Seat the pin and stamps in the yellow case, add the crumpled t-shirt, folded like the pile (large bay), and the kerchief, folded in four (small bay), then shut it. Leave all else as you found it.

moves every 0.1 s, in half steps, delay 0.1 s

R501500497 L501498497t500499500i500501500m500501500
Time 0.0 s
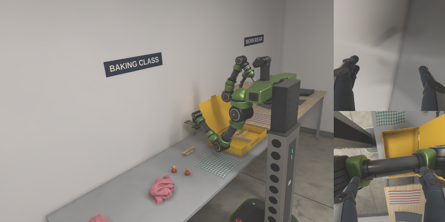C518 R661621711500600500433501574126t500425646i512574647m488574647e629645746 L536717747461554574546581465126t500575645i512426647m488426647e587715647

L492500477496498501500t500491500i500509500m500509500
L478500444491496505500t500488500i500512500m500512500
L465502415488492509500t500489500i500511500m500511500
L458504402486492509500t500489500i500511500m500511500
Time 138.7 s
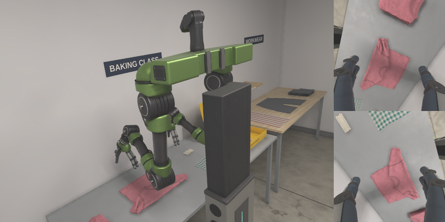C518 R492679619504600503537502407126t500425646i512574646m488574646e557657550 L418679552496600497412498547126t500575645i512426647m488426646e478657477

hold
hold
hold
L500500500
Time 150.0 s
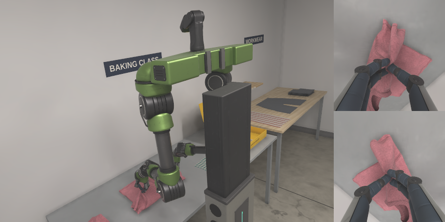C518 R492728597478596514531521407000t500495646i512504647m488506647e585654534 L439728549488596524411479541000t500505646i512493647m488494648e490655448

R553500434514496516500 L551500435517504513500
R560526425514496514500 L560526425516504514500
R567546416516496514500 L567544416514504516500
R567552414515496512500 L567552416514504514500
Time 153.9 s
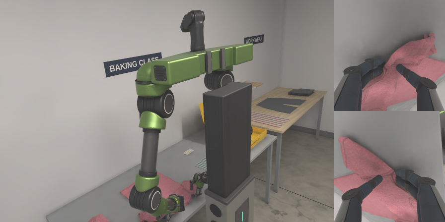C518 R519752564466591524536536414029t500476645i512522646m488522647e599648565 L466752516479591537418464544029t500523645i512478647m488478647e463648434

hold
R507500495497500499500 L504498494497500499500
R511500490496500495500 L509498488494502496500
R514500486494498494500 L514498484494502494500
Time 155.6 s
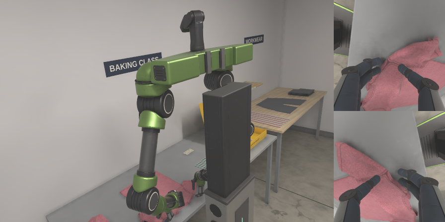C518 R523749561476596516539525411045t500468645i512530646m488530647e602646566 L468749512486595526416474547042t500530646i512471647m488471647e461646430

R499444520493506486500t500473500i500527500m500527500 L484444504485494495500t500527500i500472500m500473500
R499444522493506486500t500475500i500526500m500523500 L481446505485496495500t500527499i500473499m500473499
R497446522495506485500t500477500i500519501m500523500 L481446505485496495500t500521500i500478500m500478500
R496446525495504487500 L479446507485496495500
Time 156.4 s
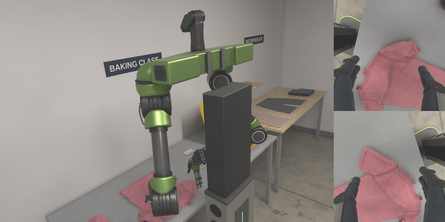C518 R521727572492599510536512408126t500425646i512574646m488574647e611644538 L459727516491599509412488546126t500574646i512427646m488427647e486645422

R474430558 L448430532494500500500
R472430559498500494500 L448430532494500500500
R474430556500500494500 L446430534494500500500
R472430557500500494500 L446430534494500500500
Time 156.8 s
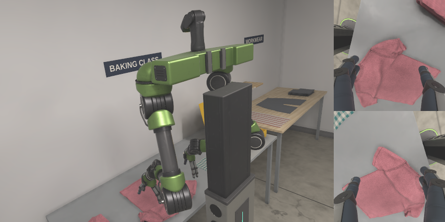C518 R516715582495600509537510407126t500425646i512574646m488574647e604647529 L450715522492599506412490546126t500575646i512426646m488426646e494648429

R474430556500500494500 L448430534493500498500
R474430556498500494500 L448430532493500498500
R474430556498500494500 L448430532
R475430556498500494500 L448430532494500500500
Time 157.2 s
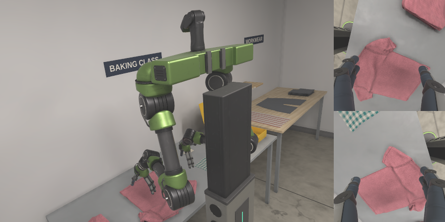C518 R511703591499600508537507407126t500425646i512574646m488574647e593651528 L440703528493600502412492546126t500575646i512426646m488426646e496652440

R475430556500500494500 L450430531494500500500
R475430554500500494500 L450430531493500498500
R473430554498500494500 L450430531493500498500
R473430554498500494500 L448430532
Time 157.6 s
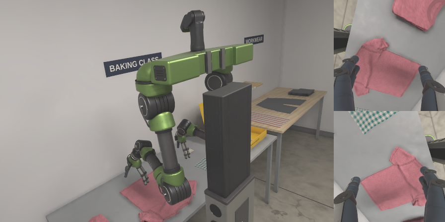C518 R507691601503600507537505407126t500425646i512574646m488574647e581655533 L431691533493600498412495547126t500575646i512426646m488426646e492656453

R475428556498500494500 L448430534494500500500
R476432551498500494500 L451434530494500500500
R485452535 L467452520496500499500
hold
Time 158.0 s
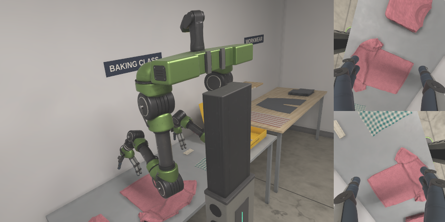C518 R502680610506600505537503407126t500425646i512574646m488574647e568657541 L423680539494600495412497547126t500575646i512426646m488426646e485658466

hold
hold
R503498497
hold
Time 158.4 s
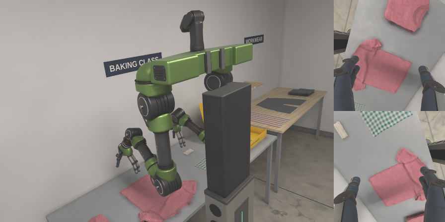C518 R503679611506600505537503407126t500425646i512574646m488574647e567657542 L422679538494600495412497547126t500575646i512426646m488426646e484658466

hold
R498500501 L501500502
R498500501 L501500502
hold
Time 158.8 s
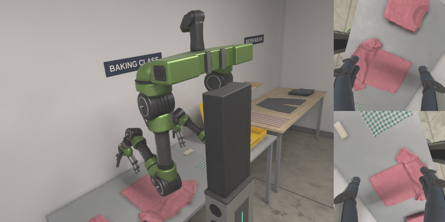C518 R502679611506600505537502407126t500425646i512574646m488574647e567658542 L422679539494600495412497547126t500575646i512426646m488426646e484658467

hold
hold
R501502497 L501502497
R501510497e498512501 L501510497e499512503
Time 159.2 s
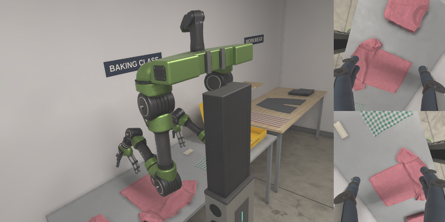C518 R502679611506600505537503407126t500425646i512574646m488574647e567658542 L422679539494600495412497547126t500575646i512426646m488426646e484658467

R502524499e498526501 L501524497e499526503
R502540499e498542501 L501540497e499542503
R502552499e500550500 L502552499e500550500
R501564497e504552499 L502564499e501552497
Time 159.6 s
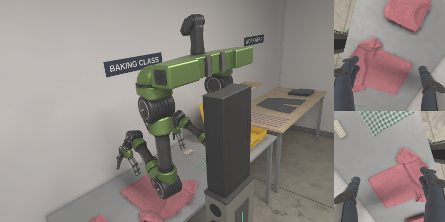C518 R502684611506600505537503407126t500425646i512574646m488574647e567661542 L422684539494600495412497547126t500575646i512426646m488426646e484661467

R501560497e502552499 L502560499e501552497
R501554497e500552500 L501554497e500552500
R501548497e498552501 L501550497e498552501
R502550499e498552501 L501550497e498552501
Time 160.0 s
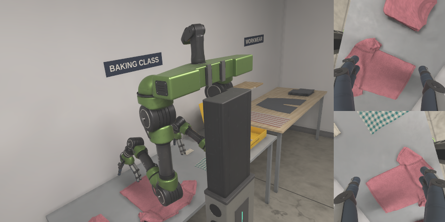C518 R502695611506600505537503407126t500425646i512574646m488574647e567670542 L422695539494600495412497547126t500575646i512426646m488426646e484670466

R502550499e498552501 L501550497e498552501
R502552499e498552501 L502552499e500552500
R501552497e498552501 L502552499e500552500
R501552497e498552501 L502552499e500552500
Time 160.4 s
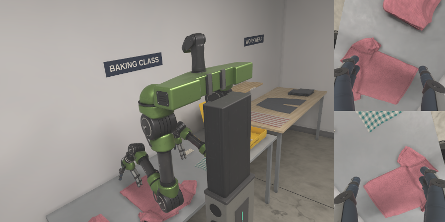C518 R502705611506600505537503407126t500425646i512574646m488574647e567682541 L422705539494600495412497547126t500575646i512426646m488426646e485682466

R501550497e498552501 L501550497e499552503
R502548499e499552503 L501548497e499552503
R502548499e499552503 L501548497e499552503
R502544499e497552503 L502544499e497552503
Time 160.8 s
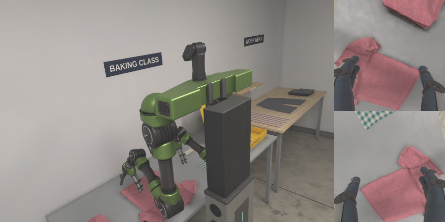C518 R502714611506600505537503407126t500425646i512574646m488574647e567691542 L422714539494600495412497547126t500575646i512426646m488426646e484691466

R501534497e495548504 L502534499e496546506
hold
hold
hold
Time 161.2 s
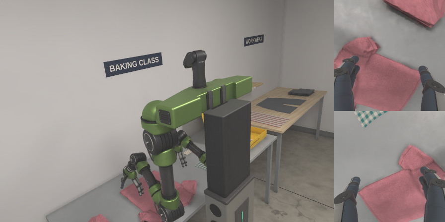C518 R502718611506600505537503407126t500425646i512574646m488574647e567697542 L422718539494600495412497547126t500575646i512426646m488426646e484697467

hold
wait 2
R507508495500510500500t500506500i500493500m500493500 L499494498500502500500
R512516491500520500500t500512500i500487500m500488500 L499486498
R517522488500530500500i500488500m500489500 L501480497502504499500
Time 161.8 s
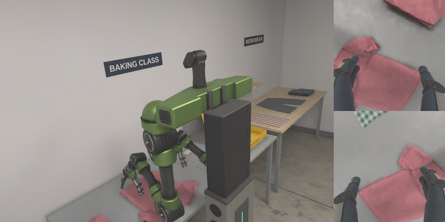C518 R503719611506600505534502406124t500429646i512570647m488569647e568697541 L422718539494600495412497547126t500575646i512426646m488426646e484697467

R516524486501532502500t500510499i500489499m500489499 L502480499502504499500
R516524486501532502500t500510500i500488500m500489500 L502480499501504497500
R516524486499532503500t500511500i500488500m500489500 L502480499499504498500
R516524486499532503500t500511500i500487500m500488500 L502480499499504498500
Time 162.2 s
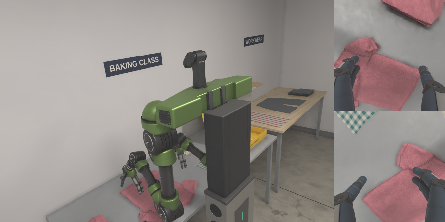C518 R505723608506600504516503401095t500443646i512554646m488555647e570697540 L422714539495600496413498549126t500575646i512426646m488426646e483697468

R516524486499532503500t500511500i500488500m500488500 L502480499500504500500
R517522488501532502500t500511500i500488500m500488500 L502478499500504500500
R517522488501532502500t500511500i500488500m500488500 L501478497500504500500
R517522488499532503500t500511500i500488500m500488500 L501478497500504500500
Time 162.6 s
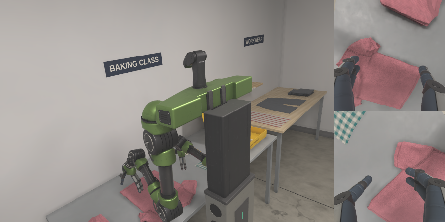C518 R508727606505600502496503400067t500456646i512540646m488541647e572696539 L422711539495600495414498551126t500575646i512426646m488426646e482697470

R518524485499532503500t500512500i500488500m500488500 L502480499502504499500
R518524485499532503500t500512500i500489500m500488500 L502480499502504499500
R518524485501532502500t500511500i500495500m500495500 L502480499499504498500
R516522486501532502500t500506499i500496500m500495500 L501478497499504498500
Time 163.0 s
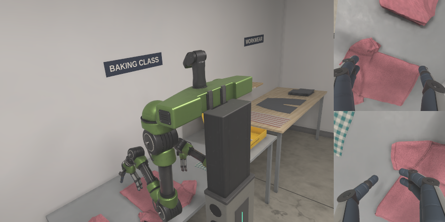C518 R511732604504600501477502403039t500470646i512526647m488527647e573696538 L422707539495600496416498554126t500575646i512426646m488426646e481697471

R516522486501532502500t500503499 L502478499500504500500
R517522488499532503500t500507498i500493499m500493499 L502478499502504499500
R517524488499532503500t500502500i500499500m500498500 L502480499502506499500
R517524488499532503500t500506499i500496499m500496499 L501480497
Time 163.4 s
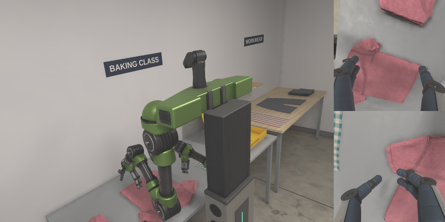C518 R513736602502600501458502409027t500477645i512522646m488522646e574696537 L422704539496600496417498556126t500575646i512426646m488426646e480697473

R516524486499532503500t500498501i500502500m500502500 L501480497500504500500
R518522485499532503500 L502478499500504500500
R516522486501532502500i500502501 L502480499500504500500
R511514490501522502500 L502486499
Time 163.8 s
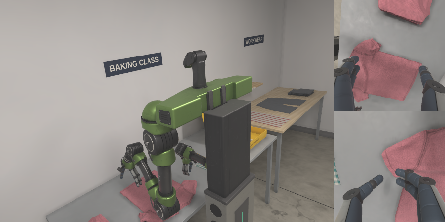C518 R516740600501600500441500419028t500477645i512522646m488522646e576696536 L423700539496600497419498558126t500575646i512426646m488426646e479697475

hold
hold
hold
hold
hold
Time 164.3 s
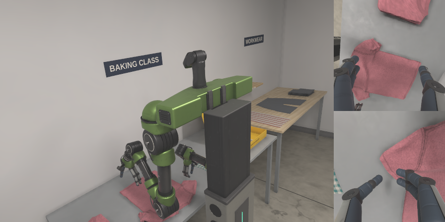C518 R517741599500600500436500423030t500476646i512523647m488523646e576696536 L423699539496600497419499559126t500575646i512426646m488426646e478697475

L501498497
R503498497 L503498497
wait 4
R502512499
R504526499
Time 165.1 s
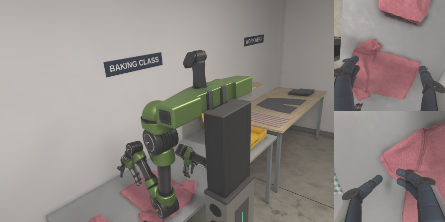C518 R517741599500600500436500423030t500476646i512523647m488523646e576696536 L423699539496600497419499559126t500575646i512426646m488426646e478697475

R506536498
R506538498
R506536498
R506536498
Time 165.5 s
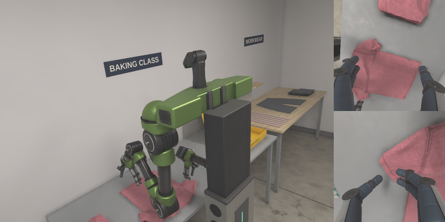C518 R518747599500600500436500423030t500476646i512523647m488523646e577695535 L423699539496600497419499559126t500575646i512426646m488426646e478697475

R504532499
R502528499
R502522499
R502520499500500500500
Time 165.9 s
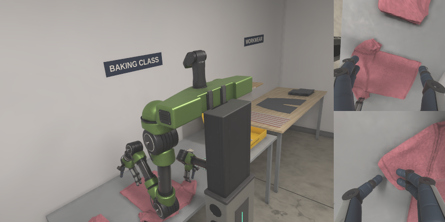C518 R518752598500600500436500423030t500476646i512523647m488523646e577695535 L423699539496600497419499559126t500575646i512426646m488426646e478697475

hold
R501506497
hold
hold
R499502498t500505500i500495500m500496500
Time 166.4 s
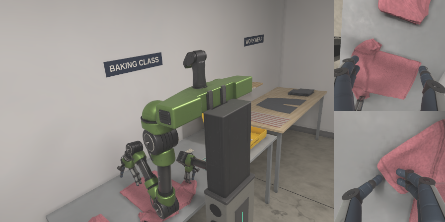C518 R518755598500600500436500423030t500476646i512523647m488523646e577695535 L423699539496600497419499559126t500575646i512426646m488426646e478697475

R499500496
R498500494t500505500i500495500m500496500
R498500494t500505500i500495500m500496500
R498500494t500505500i500495500m500496500
